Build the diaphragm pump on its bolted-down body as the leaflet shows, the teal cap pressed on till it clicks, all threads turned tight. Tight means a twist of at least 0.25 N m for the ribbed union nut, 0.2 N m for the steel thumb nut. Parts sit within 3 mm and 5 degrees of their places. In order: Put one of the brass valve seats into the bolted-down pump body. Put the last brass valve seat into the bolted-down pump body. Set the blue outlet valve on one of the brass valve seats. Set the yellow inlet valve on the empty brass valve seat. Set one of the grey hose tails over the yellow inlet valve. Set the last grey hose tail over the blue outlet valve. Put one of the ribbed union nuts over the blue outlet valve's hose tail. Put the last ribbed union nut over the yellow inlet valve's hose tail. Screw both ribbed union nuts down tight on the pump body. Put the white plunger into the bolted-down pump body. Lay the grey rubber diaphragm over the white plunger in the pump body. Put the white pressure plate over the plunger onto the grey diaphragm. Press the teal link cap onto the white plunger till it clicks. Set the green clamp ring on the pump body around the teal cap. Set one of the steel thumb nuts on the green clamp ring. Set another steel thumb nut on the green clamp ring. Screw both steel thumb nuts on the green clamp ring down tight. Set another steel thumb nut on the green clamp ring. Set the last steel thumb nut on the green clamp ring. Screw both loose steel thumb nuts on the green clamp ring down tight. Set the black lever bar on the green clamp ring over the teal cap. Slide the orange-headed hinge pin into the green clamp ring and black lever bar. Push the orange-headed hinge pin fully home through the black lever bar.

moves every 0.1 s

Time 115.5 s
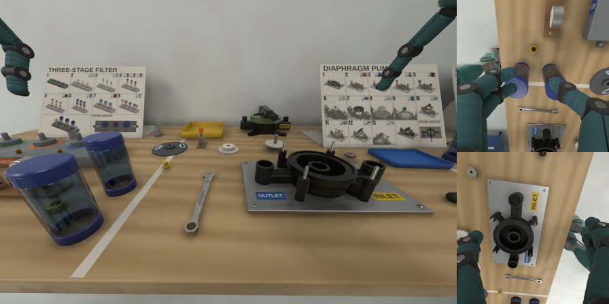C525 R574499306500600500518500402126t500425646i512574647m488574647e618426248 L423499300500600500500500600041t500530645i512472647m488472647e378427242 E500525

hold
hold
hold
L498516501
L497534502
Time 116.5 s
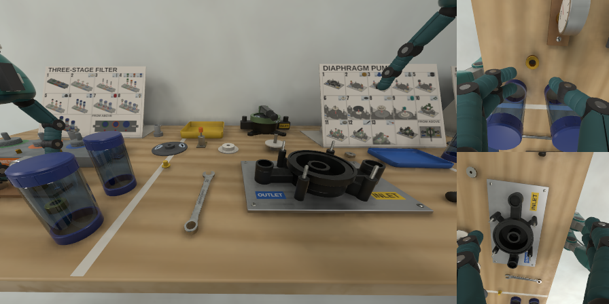C525 R574499306500600500518500402126t500425646i512574647m488574647e618426248 L421526301500600499500501600041t500530645i512472647m488472647e379435251 E500525

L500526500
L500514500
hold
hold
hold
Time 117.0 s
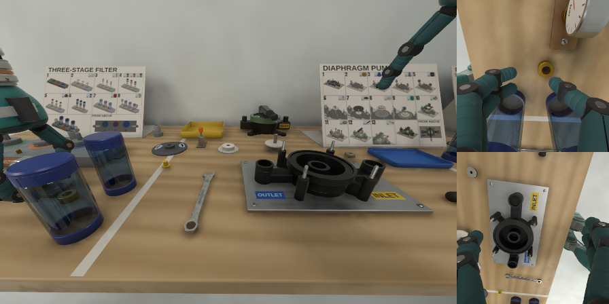C525 R574499306500600500518500402126t500425646i512574647m488574647e618426248 L421536301500600500500500600041t500530645i512472647m488472647e380437253 E500525

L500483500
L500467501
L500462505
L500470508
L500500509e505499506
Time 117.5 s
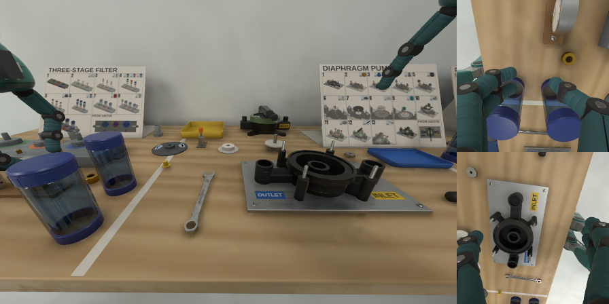C525 R574499306500600500518500402126t500425646i512574647m488574647e617426248 L421521303500600500500500600041t500530645i512472647m488472647e379433249 E500525

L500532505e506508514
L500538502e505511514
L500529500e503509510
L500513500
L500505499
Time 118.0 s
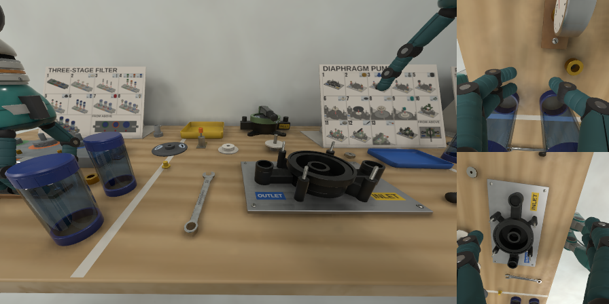C525 R574499306500600500518500402126t500425646i512574647m488574647e617426248 L421536304500600500500500600041t500530645i512472647m488472647e381438255 E500525

hold
hold
L500483500
L499464500
L499450500
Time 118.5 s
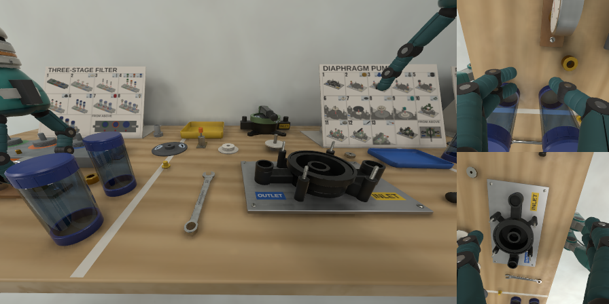C525 R574499306500600500518500402126t500425646i512574647m488574647e617426248 L421528304500600500500500600041t500530645i512472647m488472647e380435252 E500525

L499447503
L498457522e507488501
L497477540e517493518
L498508543e520504528
L498534534500500500500e516515528
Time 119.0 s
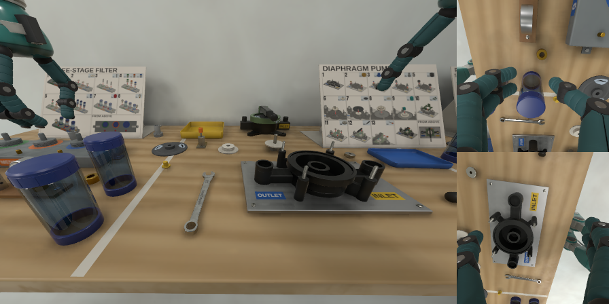C525 R574499306500600500518500402126t500425646i512574647m488574647e617426248 L420513317500600500500500600041t500530645i512472647m488472647e385431256 E500525

L498547518e510520522
L499549505e505520516
L500540500e502516510
L501531499e502513508
L501514500
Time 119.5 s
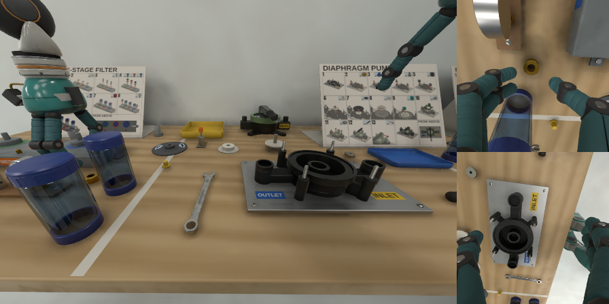C525 R574499306500600500517500402126t500425646i512574647m488574647e618426248 L420534322500600500500500600041t500530645i512472647m488472647e388441264 E500525

hold
hold
L499500500
L499502500
L499511500t500497499i500503499m500503499
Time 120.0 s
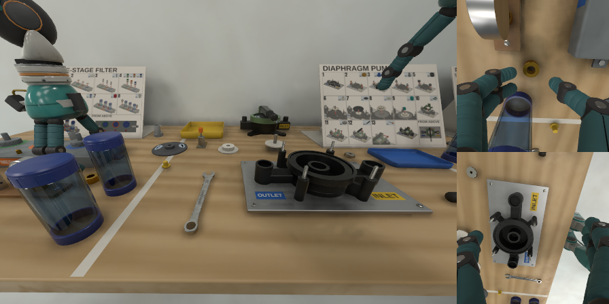C525 R574499306500600500518500402126t500425646i512574647m488574647e617426248 L419536322500600500500500600041t500530645i512472647m488472647e388441265 E500525

L500521499t500499500i500501500m500501500
L500523499t500497500i500503500m500503500
L500519500t500494499i500505499m500505499
L500510500t500500501i500500501m500500501
Li500499500m500499500
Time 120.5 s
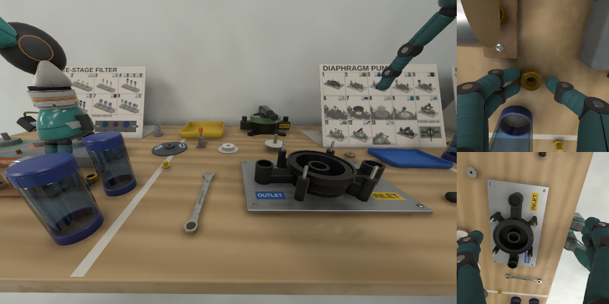C525 R574499306500600500518500402126t500425646i512574647m488574647e617426248 L419545322500600500500500600032t500525645i512476646m488476646e389446267 E500525

L500500500t500503501
Lt500496500i500505500m500505500
Lt500494500i500505500m500505500
hold
Lt500495500i500505500m500505500
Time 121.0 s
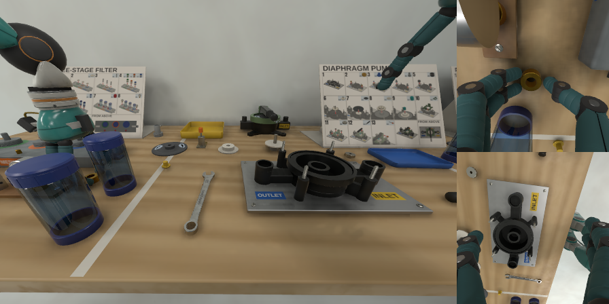C525 R574499306500600500518500402126t500425646i512574647m488574647e617426248 L419546322500600500500500600027t500522646i512478647m488478647e389446267 E500525

Lt500495500i500505500m500505500
Lt500494500i500505500m500505500
Lt500495500i500502500m500505500
Lt500498500m500501500
Lt500495498i500504499m500503499
Lt500491496i500507497m500506497
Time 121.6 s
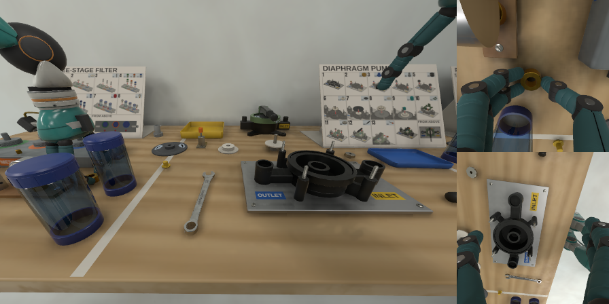C525 R574499306500600500518500402126t500425646i512574647m488574647e617426248 L419545322500600500500500600020t500518646i512481647m488482647e389446267 E500525

Lt500489495i500509497m500508497
Lt500490496
Lt500490496i500510497m500508498
hold
hold
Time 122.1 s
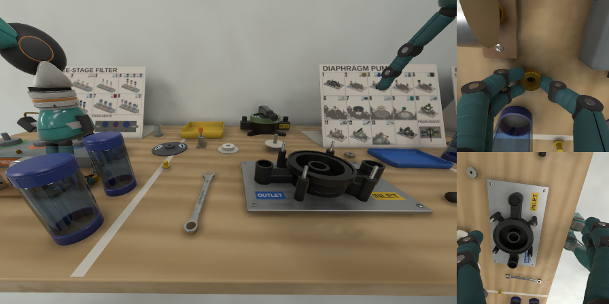C525 R574499306500600500518500402126t500425646i512574647m488574647e617426248 L419546322500600500500500600018t500517645i512481647m488483647e389446267 E500525

L500484500
L500467500
L500454501
L500448500e497476486
L503444499e499474486
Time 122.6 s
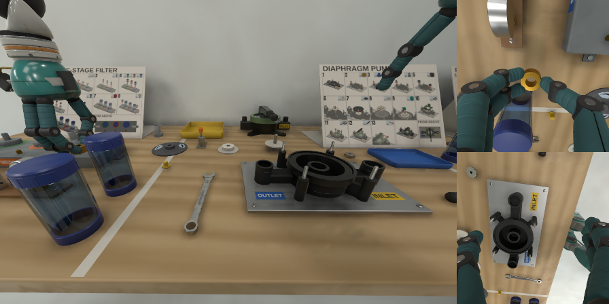C525 R574499306500600500518500402126t500425646i512574647m488574647e617426248 L419524322500600501500499600018t500517645i512481647m488483647e387438262 E500525

L508447497
L523458493
L539468490
L549481486
L553489485e523486511
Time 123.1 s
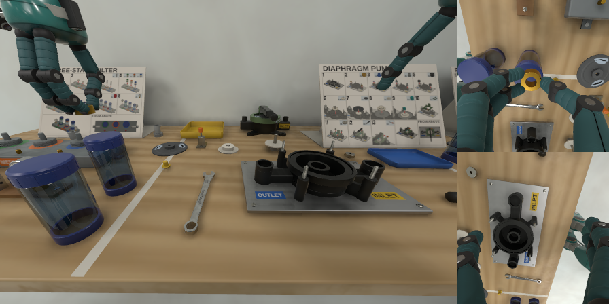C525 R574499306500600500518500402126t500425646i512574647m488574647e617426248 L438506317500600500500500600018t500517645i512481647m488483647e391428260 E500525

L554491484e527485512
L553491484
L553492484
L553492485
L552492485
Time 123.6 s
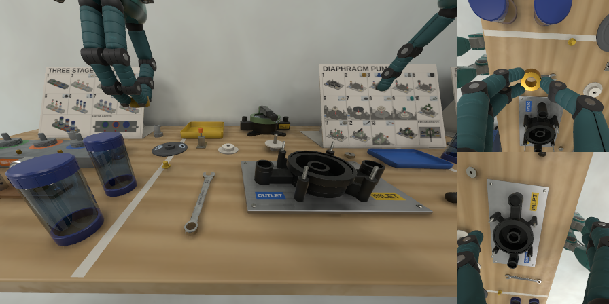C525 R574499306500600500518500402126t500425646i512574647m488574647e617426248 L468501309500600501500499600018t500517645i512481647m488483647e407421267 E500525

L548493486e534490509
L539494488499500500500e530491506
L529495491
L515497496
L505499499
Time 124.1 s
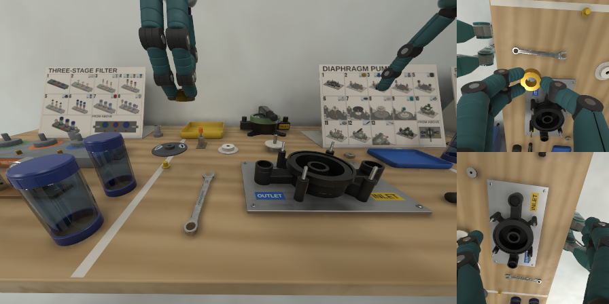C525 R574499306500600500518500402126t500425646i512574647m488574647e617426248 L484499304500600500499500600018t500517645i512481647m488483647e421417271 E500525

L500500500
hold
hold
hold
B501499500
B503494500
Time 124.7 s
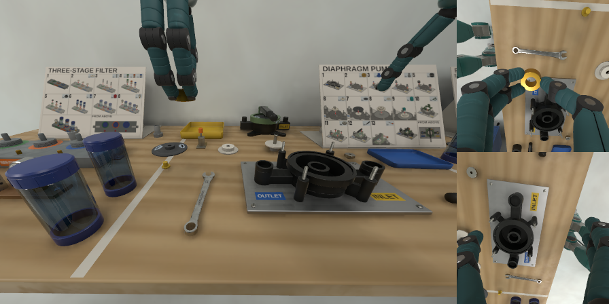C525 R574499306500600500518500402126t500425646i512574647m488574647e617426248 L484499304500600500500500600018t500517645i512481647m488483647e421418271 E500525

B506487500
B509480500
B511475500
B513471500
B515468501
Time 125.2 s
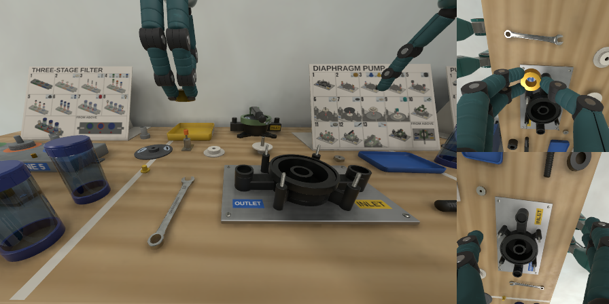C525 R574499306500600500518500402126t500425646i512574647m488574647e616426247 L484499304500600500500500600018t500517645i512481647m488483647e420418270 E500525

B516467501
B515467500
B514469500
B513472500
B511476500
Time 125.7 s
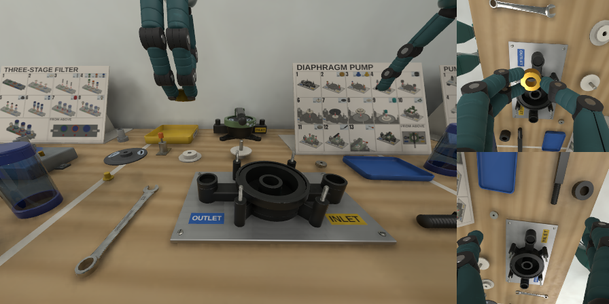C525 R574499306500600500518500402126t500425646i512574647m488574647e616426247 L484499304500600500500500600018t500517645i512481647m488483647e420418270 E500525

B508482500
B505488500
B503494500
hold
hold
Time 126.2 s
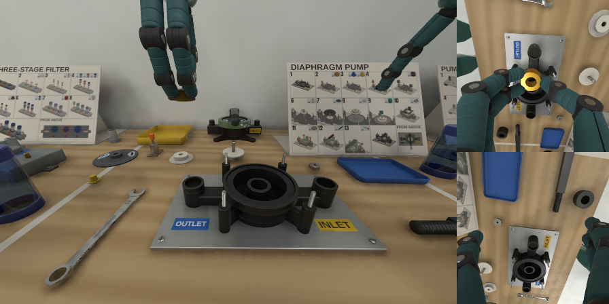C525 R574499306500600500518500402126t500425646i512574647m488574647e617426248 L484499304500600500500500600018t500517645i512481647m488483647e421418271 E500525

hold
hold
hold
L500514501
L499529503
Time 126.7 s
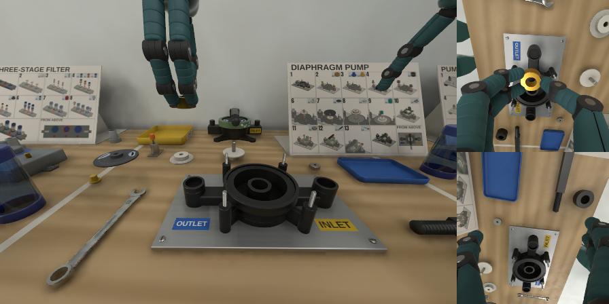C525 R574499306500600500518500402126t500425646i512574647m488574647e617426248 L483503305500600500500500600018t500517645i512481647m488483647e421418271 E500525

L498542503
L499547503501500500500
L499546502
L500539501
L500531501
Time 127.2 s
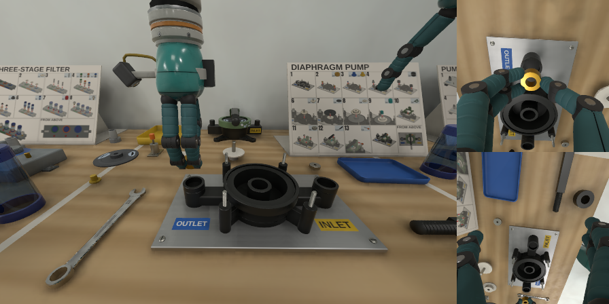C525 R574499306500600500518500402126t500425646i512574647m488574647e617426248 L483527306499600500500500600018t500517645i512481647m488483647e425429278 E500525

L500523500
L500512500
L500503500
hold
hold
L500500500
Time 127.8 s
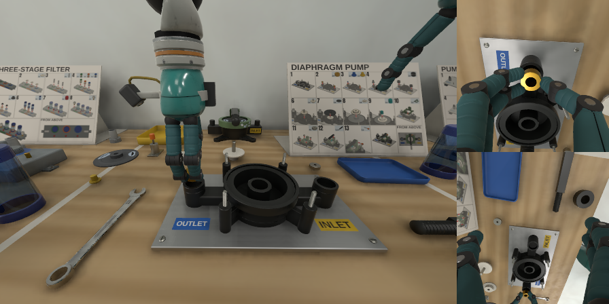C525 R574499306500600500518500402126t500425646i512574647m488574647e617426248 L483531306500600501500499600018t500517645i512481647m488483647e426433280 E500525

L500502500499500499500
L500504500498500499500
L499505500498500499500e501502501
L499505499e501501501
L500504499
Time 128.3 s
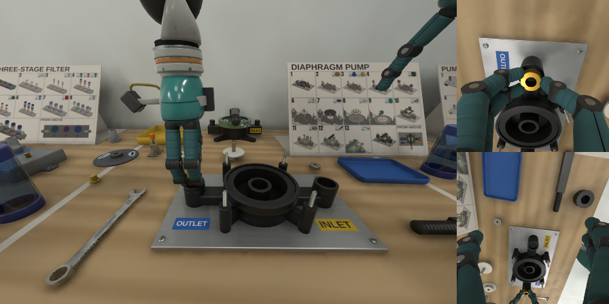C525 R574499306500600500518500402126t500425646i512574647m488574647e617426248 L483533306501600498500502600018t500517645i512481647m488483647e426434281 E500525

L500505500
L500505501
L500500500
hold
hold
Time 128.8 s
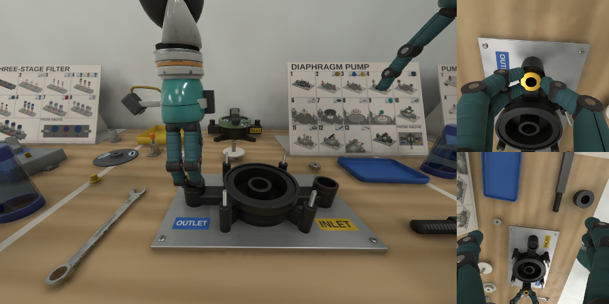C525 R574499306500600500518500402126t500425646i512574647m488574647e617426248 L483534306501600498500502600018t500518645i512482647m488483647e426434281 E500525

hold
hold
Lt500491497m500508497
Rt500502500i500499500m500499500 Lt500492497i500508497
R513500501500510500500t500510500i500490500m500490500 L499500500500501500500t500496499i500504499m500503499
R530500502500523500500t500512500i500488500m500488500 Lt500501500i500499500m500499500
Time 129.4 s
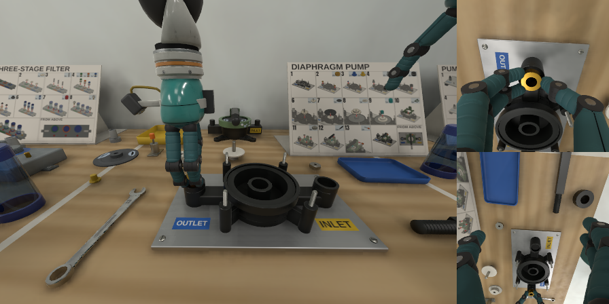C525 R578499306500600500507500400120t500431646i512568647m488568647e618427247 L483534306501600498500502600019t500518646i512482646m488483646e426434281 E500525

R546500502500534500500t500511500i500489500m500489500 Lt500501500i500498500m500498500
R556500503500542500500t500508499i500490499m500490499 Lt500502500i500497500m500497500
R560500503500546500500t500506500i500489500m500489500 Lt500503500i500496500m500496500
R561500503501547500500t500506500i500489500m500489500e510506484 Lt500507500i500494500m500493500
R560500503501546500500t500506500i500488500m500488500 L500488500i500496500
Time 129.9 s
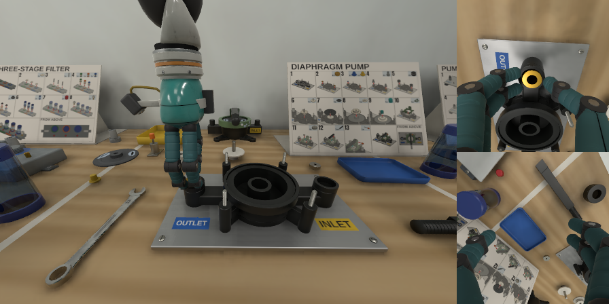C525 R608499308500600500431500427092t500443646i512552647m488552647e626431238 L483533306501600498500502600030t500524646i512476647m488477647e425434281 E500525

R557500503500544500500t500507500i500489500m500489500 L500470500
R549501502500537500500t500508500i500489500m500489500 L499455501500501500500
R539500502500530499500t500508500i500488500m500488500 L497446501500502500500
R523500501500518499500t500509500i500488500m500488500 L482452501500503500500
Rt500509500i500489500m500489500 L460467502500504500500
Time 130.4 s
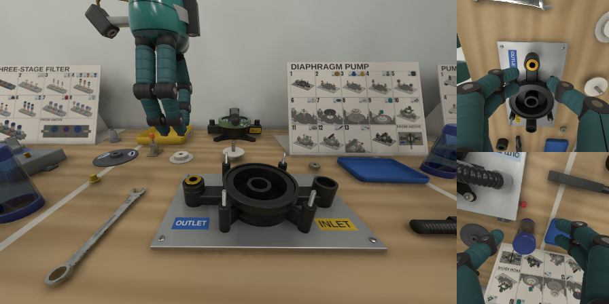C525 R629499310499600500404499474064t500454646i512535647m488535647e627434236 L477509306501600499504501600035t500527646i512475647m488475647e418424274 E500525

R500500500500501499500t500509500i500495500m500495500 L446480502500505500500e458493477
Rt500509500i500496500m500496500 L441487502500505501500
Rt500512500 L440489502501505501500
Rt500504499i500495499m500495499 L441490503501504501500
Rt500501500i500499500m500499500 L443491503500504501500
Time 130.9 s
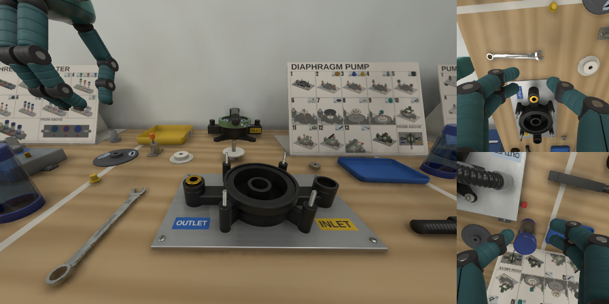C525 R629499310500600500403500474045t500467645i512529647m488529647e628434236 L445502307501600500513500599035t500527646i512475647m488475647e394424259 E500525

Rt500503499i500498499m500498499 L444491502500504501500e470505473
Rt500513497i500493498m500493498 L452492502500504501500
Rt500504500i500501500m500501500 L463493502
L477496501500501501500
hold
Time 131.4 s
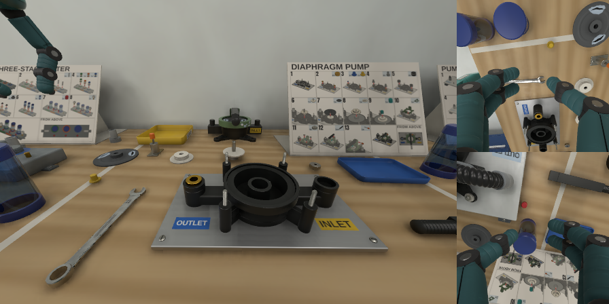C525 R629499310500600500404500474040t500471645i512528646m488528646e628434236 L424499307500600500518500598035t500527646i512475647m488475647e382427248 E500525

hold
L501500500500500500500
hold
hold
B500498501
B499496501
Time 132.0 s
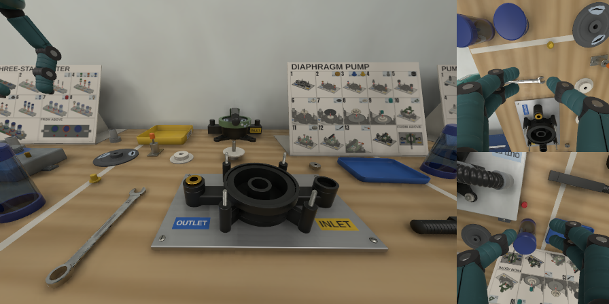C525 R629499310500600500404500474042t500470645i512529646m488529646e628434236 L424499307500600500518500598035t500527646i512475647m488475647e382427248 E500525

B499495501
B499494502
B499492503
B499491503
B498489503
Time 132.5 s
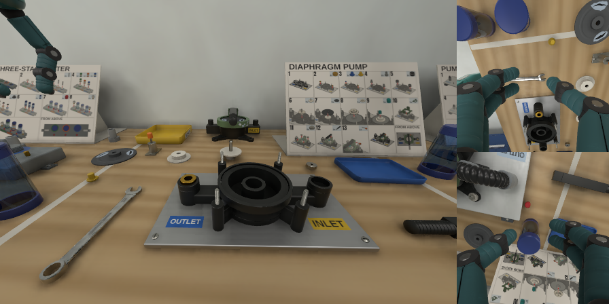C525 R629499310500600500404500474042t500470645i512529646m488529646e628434236 L424499307500600500518500598035t500527646i512475647m488475647e382427248 E500525

B498487504
B498486504
B498485504
B497483505
B497482506
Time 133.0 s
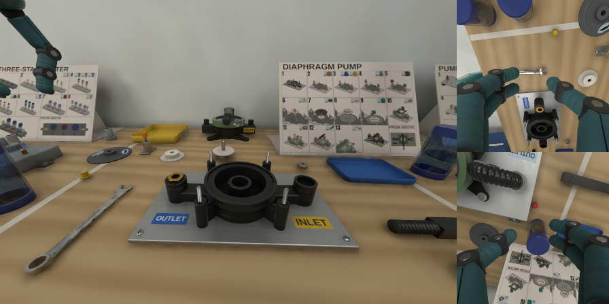C525 R629499310500600500404500474042t500470645i512529646m488529646e628434236 L424499307500600500518500598035t500527646i512475647m488475647e382427248 E500525

B497480506
B497479506
B497478507
B497477507
B496475508
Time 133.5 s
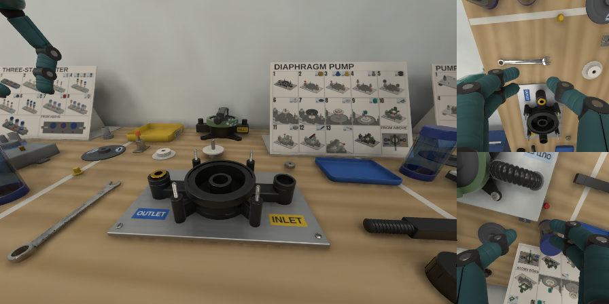C525 R629499310500600500404500474042t500470645i512529646m488529646e628434236 L424499307500600500518500598035t500527646i512475647m488475647e382427248 E500525

B496474508
B496473508
B496472508
B495470509
B495469510
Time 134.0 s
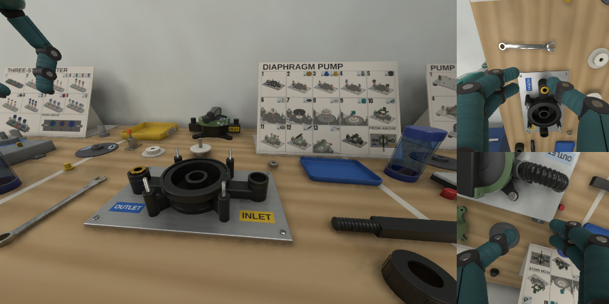C525 R629499310500600500404500474042t500470645i512529646m488529646e628434236 L424499307500600500518500598035t500527646i512475647m488475647e382427248 E500525

B495468510
B496468510
B496467510
B495466510
B494465511
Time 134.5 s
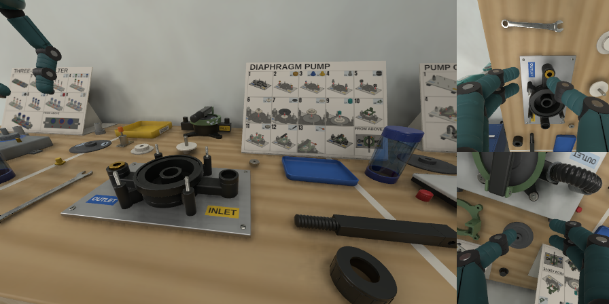C525 R629499310500600500404500474042t500470645i512529646m488529646e630434236 L424499307500600500518500598035t500527646i512475647m488475647e383427247 E500525

B494464511
B495463511
B495463511
B495462512
B494462512
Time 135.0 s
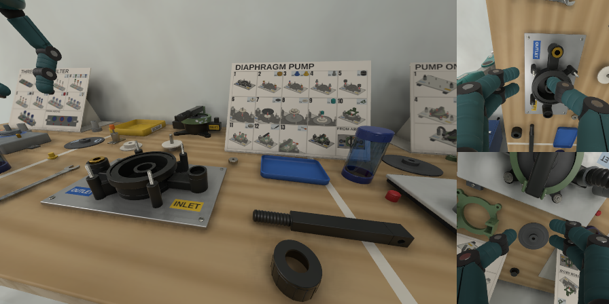C525 R629499310500600500404500474042t500470645i512529646m488529646e630434236 L424499307500600500518500598035t500527646i512475647m488475647e384427247 E500525

B494462512
L500500500 B494461512
B494460512
R501501501 B494460512
B495460512
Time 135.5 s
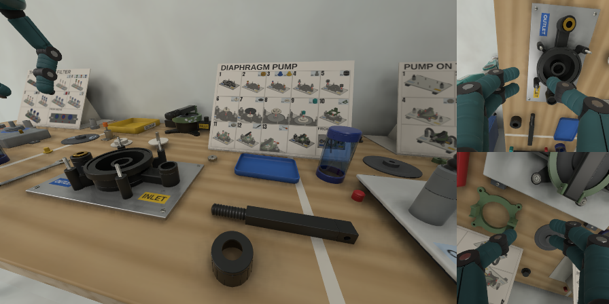C525 R629499310500600500404500474042t500470645i512529646m488529646e630434236 L424499307500600500518500598035t500527646i512475647m488475647e384427247 E500525

B495459512
B494459512
B494459512
B494459513
B494460513
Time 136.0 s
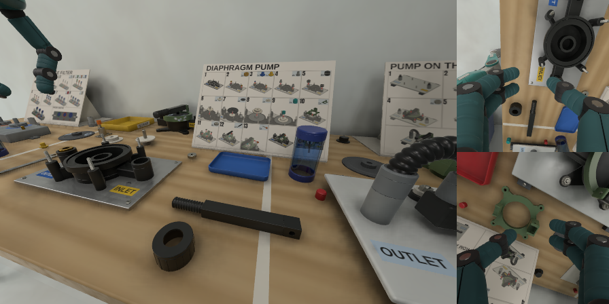C525 R629499310500600500404500474042t500470645i512529646m488529646e628434236 L424499307500600500518500598035t500527646i512475647m488475647e382427248 E500525

B494460512
B494460512
B494460512
B494460512
B494460512
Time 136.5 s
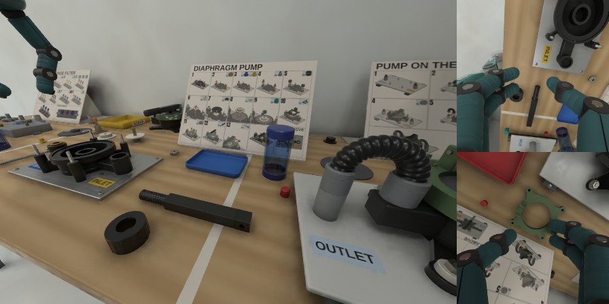C525 R629499310500600500404500474042t500470645i512529646m488529646e630434236 L424499307500600500518500598035t500527646i512475647m488475647e384427247 E500525

B495461512
B495461512
B494462512
B494463512
B495463511
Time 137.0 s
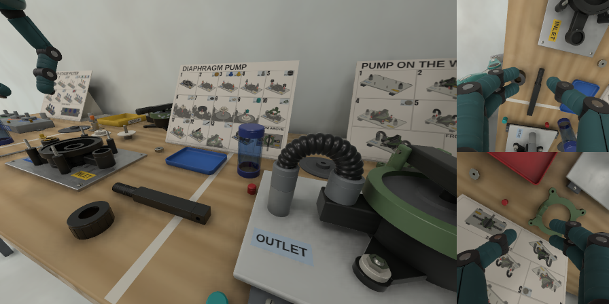C525 R629499310500600500404500474042t500470645i512529646m488529646e628434236 L424499307500600500518500598035t500527646i512475647m488475647e382427248 E500525

B495464510
B495465511
B495465511
B495466510
B495467510
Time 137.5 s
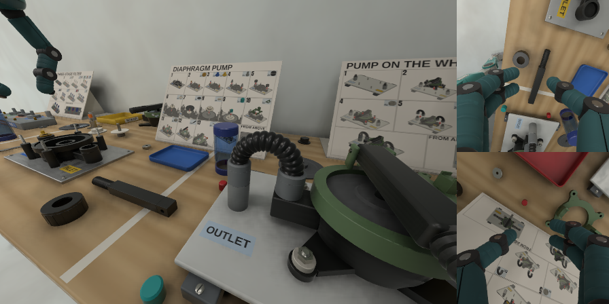C525 R629499310500600500404500474042t500470645i512529646m488529646e628434236 L424499307500600500518500598035t500527646i512475647m488475647e382427248 E500525

B495468510
B495469510
B496470509
B496471509
B496472508
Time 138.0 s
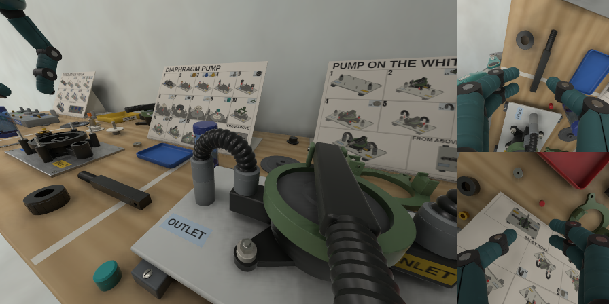C525 R629499310500600500404500474042t500470645i512529646m488529646e628434236 L424499307500600500518500598035t500527646i512475647m488475647e381427248 E500525

B496473508
B496475508
B496476508
B496477507
B497478506
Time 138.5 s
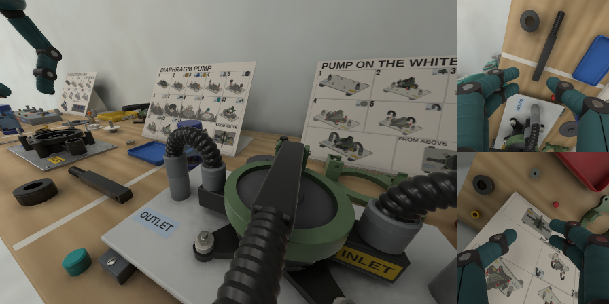C525 R629499310500600500404500474042t500470645i512529646m488529646e628434236 L424499307500600500518500598035t500527646i512475647m488475647e382427248 E500525

B497479506
B497481506
B497482506
B498484505
B498485504
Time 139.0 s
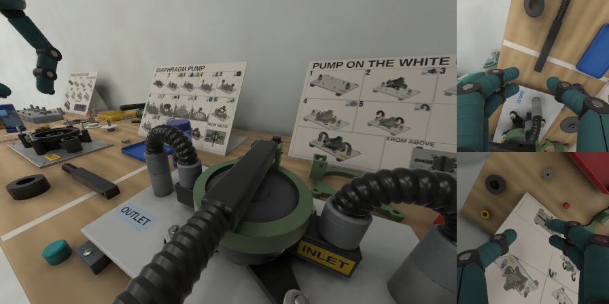C525 R629499310500600500404500474042t500470645i512529646m488529646e628434236 L424499307500600500518500598035t500527646i512475647m488475647e382427248 E500525

B498487504
B498488504
B498490503
B499492502
B499493502
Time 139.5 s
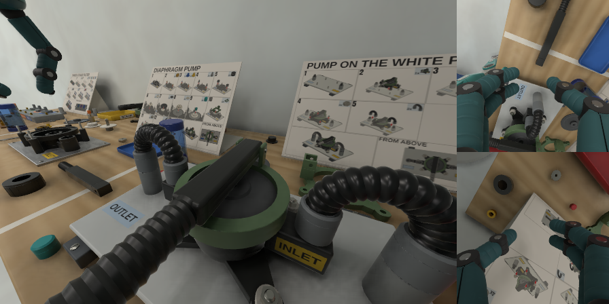C525 R629499310500600500404500474042t500470645i512529646m488529646e628434236 L424499307500600500518500598035t500527646i512475647m488475647e382427248 E500525

B499494502
B499496501
B500497501
hold
hold
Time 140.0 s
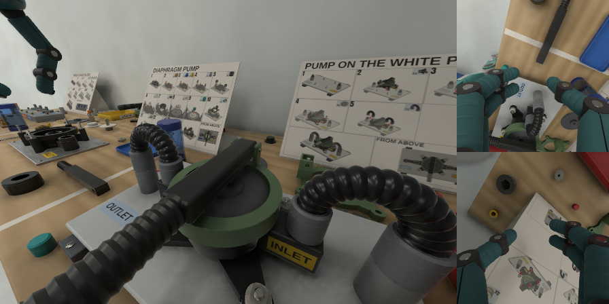C525 R629499310500600500404500474042t500470645i512529646m488529646e628434236 L424499307500600500518500598035t500527646i512475647m488475647e382427248 E500525

hold
hold
hold
hold
E498501
E483513
